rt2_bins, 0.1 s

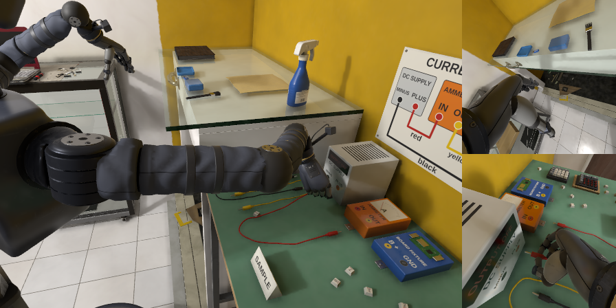R 603 -570 46, 47 -18 -87, -72 -65 -25, 1, tips 18 35 106, 19 56 107, 6 45 63, -10 43 56, -22 42 50. L 538 206 339, 0 0 -100, -100 0 0, 96, tips 15 12 123, 21 -106 124, 4 -106 125, -13 -107 122, -28 -104 102. Camera -150 -615 599, 76 39 -52, 47 -88 2

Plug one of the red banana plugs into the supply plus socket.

0 129 127 128 128 128 128 255 127 124 130 127 132 130 128 128 128 128 128 127 128 128 128 128 128 128 128 128 128 0 128 128 128 128 128 128 128 128 128 128 128 128 128 128 128
